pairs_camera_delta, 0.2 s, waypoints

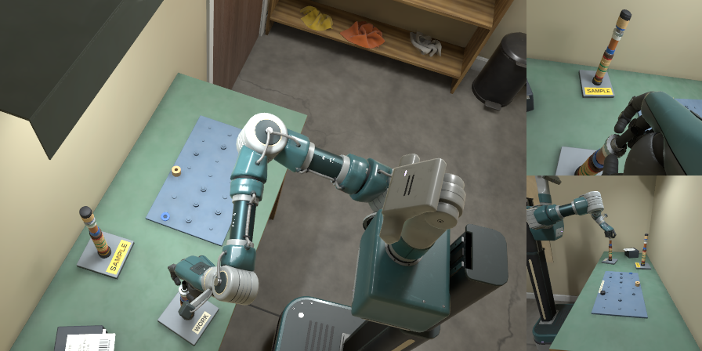R -186 269 1129, -28 61 74, -63 -70 34, 17, tips 16 25 107, 18 68 109, 6 45 64, -10 43 56, -23 42 52. Camera 1332, 10 -52 -85

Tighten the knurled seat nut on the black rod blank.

position x=+1 y=-1 z=-1 rotation rx=+2.1 ry=-13.1 rz=-22.3 grip=+3 thumb thumb_x=+0 thumb_y=-1 thumb_z=+0 index index_x=-1 index_y=+3 index_z=-1 middle middle_x=+0 middle_y=-1 middle_z=+5 ring ring_x=+0 ring_y=-1 ring_z=+2 little little_x=+0 little_y=+0 little_z=+0
